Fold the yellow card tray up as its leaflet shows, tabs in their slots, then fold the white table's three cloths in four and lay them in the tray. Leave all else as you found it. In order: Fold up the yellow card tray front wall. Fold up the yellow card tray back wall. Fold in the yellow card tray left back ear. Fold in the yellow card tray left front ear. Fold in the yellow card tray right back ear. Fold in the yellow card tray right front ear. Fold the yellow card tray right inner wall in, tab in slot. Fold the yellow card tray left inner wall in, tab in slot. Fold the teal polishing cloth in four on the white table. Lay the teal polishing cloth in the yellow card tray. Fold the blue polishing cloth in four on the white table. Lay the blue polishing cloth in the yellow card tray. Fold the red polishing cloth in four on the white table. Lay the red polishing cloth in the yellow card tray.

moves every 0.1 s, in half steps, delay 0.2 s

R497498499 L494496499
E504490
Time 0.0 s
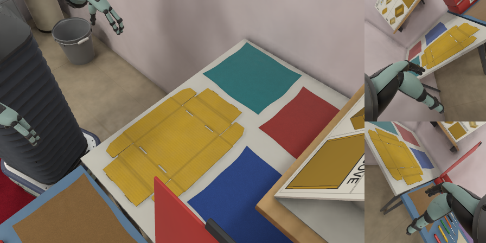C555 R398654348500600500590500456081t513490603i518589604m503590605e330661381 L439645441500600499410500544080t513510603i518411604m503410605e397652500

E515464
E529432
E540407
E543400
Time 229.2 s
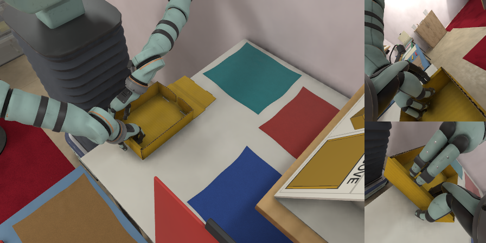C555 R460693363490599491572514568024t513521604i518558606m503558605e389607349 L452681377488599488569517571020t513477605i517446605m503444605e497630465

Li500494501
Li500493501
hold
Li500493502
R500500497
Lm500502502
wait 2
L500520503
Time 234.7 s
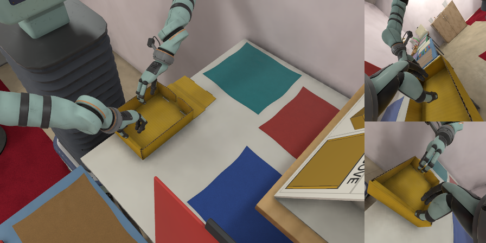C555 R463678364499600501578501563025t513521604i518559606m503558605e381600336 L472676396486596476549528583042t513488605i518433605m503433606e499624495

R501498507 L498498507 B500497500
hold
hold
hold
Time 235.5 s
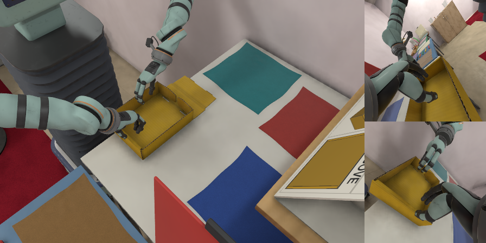C555 R462678364499600501578500563025t513521604i518559606m503558605e380600334 L470675396486596476549528583042t513488605i518433605m503433606e497623495

hold
L505496520497492500500
R497498503 L518496538493484501500
R505498514500506500500 L522498546491482503500
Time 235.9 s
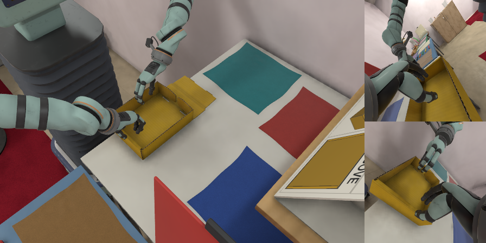C555 R462678364499600501578500563025t513521604i518559606m503558605e380600334 L471675396486596476548528583042t513488605i518433605m503433606e497623495

R515498524501512499500 L523498544491482503500
R518500527500516497500 L523498544494482503500
R518500527500516497500 L522500543494482503500
R518500527501514499500 L521498541491482503500
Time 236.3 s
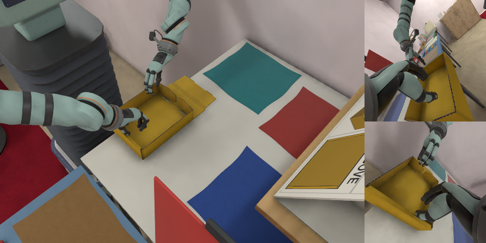C555 R465678367500600501581499558025t513521604i518559606m503558605e382599335 L477675406488594468536534587042t513488605i518433605m503433606e495622508

R517500526501514499500 L519498540491482503500
R512508524501514499500 L521498541493482501500
R507516521499512499500e527516522 L521498541493482501500
R504520518499512499500e496572513 L521504538493486501500
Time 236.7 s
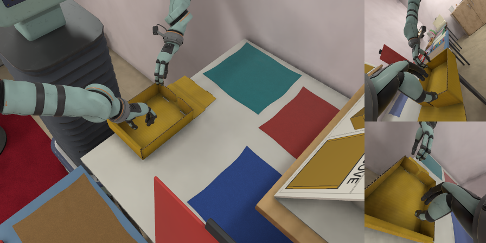C555 R470679372501600502587498549025t513521604i518559606m503558605e388597338 L483675415490592461522540589042t513488605i518433605m503433606e492619520

R504522516500512497500e474612514 L518510536496488501500
R506524509500514497500e476608524 L517510531497490500500
R506522509500514497500e488586531 L519510531496492499500
R501520507e498558530 L519512534496490499500
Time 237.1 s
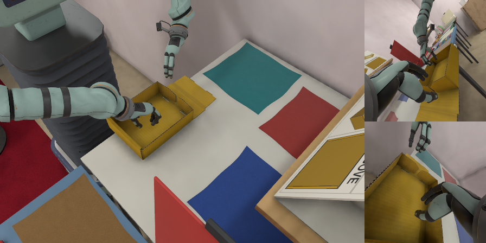C555 R472684376502600502591497541025t513521604i518559606m503558605e386609340 L489676424493590456513544589042t513488605i518433605m503433606e486620530

R499518504e505536526 L519512534494490500500
R497520506e511526523 L519512534496490501500
R496520504e512524521 L518512533497492500500
R497518500e511522523 L514516523499494499500
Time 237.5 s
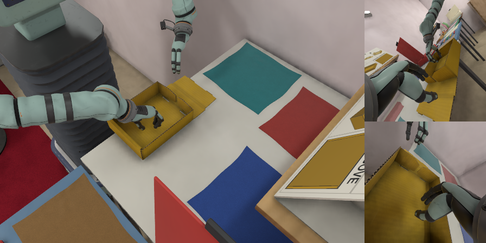C555 R473689377503600502593497536025t513521604i518559606m503558605e383622344 L494679432496588453506548588042t513488605i518433605m503433606e477625536

R499518501e511520523 L507520513499496499500
R497514503e511518520 L503522511499496499500
R496508501e511516517 L503520511499496499500
R496506501e510514519 L504520510497496500500
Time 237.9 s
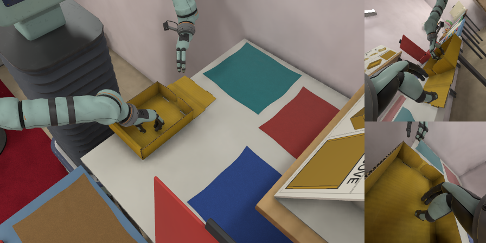C555 R473693377503600502593497536025t513521604i518559606m503558605e382627347 L498684437498587451503549587042t513488605i518433605m503433606e470630539

R496504501e510514519 L501520510
R496508501e510514519 L500512506500498500500
R496512501e511514517
Re511512514
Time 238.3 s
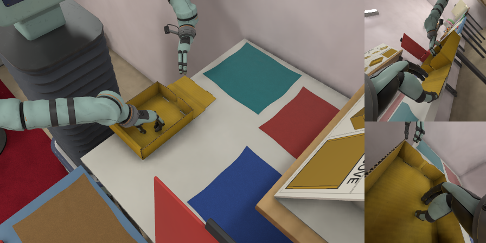C555 R473694378503600502593497536025t513520604i518559606m503558605e381630349 L499688439499586450501550586042t513488605i518433605m503433606e466635539

Rt500500501
hold
hold
hold
Rt500499501
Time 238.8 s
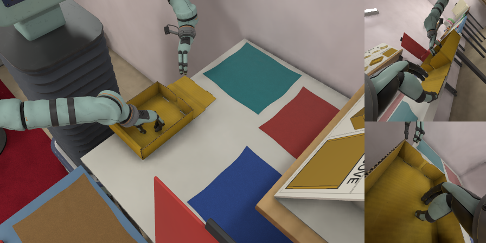C555 R473694378502600502593497536025t512520604i518559606m503558605e381631350 L499689439499586450500550586042t513488605i518433605m503433606e466635539

L497498497
L497498494
hold
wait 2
L497508500
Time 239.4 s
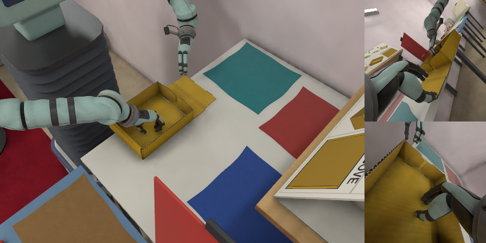C555 R474694378502600502593497536026t512520605i518559606m503558605e382631350 L499689438499586450500550586042t513488605i518433605m503433606e466635538

L499518499
L499520499
Rt501499500 L497520497
L499522499
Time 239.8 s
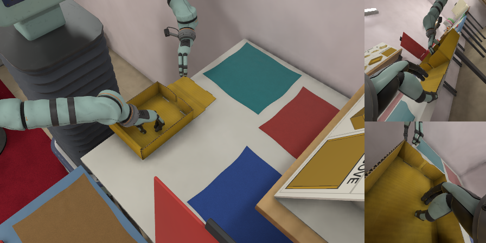C555 R474694378502600502593497536026t512520605i518559606m503558605e382631350 L499691438499586450501550586042t513488605i518433605m503433606e465637537

L499518499
R494512500 L497510491
L497502483
L500498480
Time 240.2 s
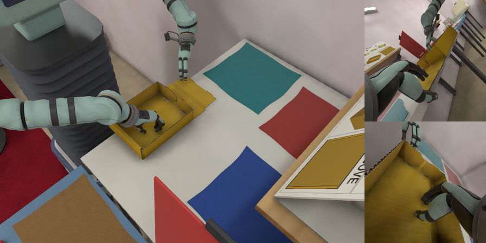C555 R474694378502600502593497536026t513520604i518559606m503558605e382631350 L499696438499586450500550586042t513488605i518433605m503433606e463640535

L499498479
L497498480
L499498482
L497498489
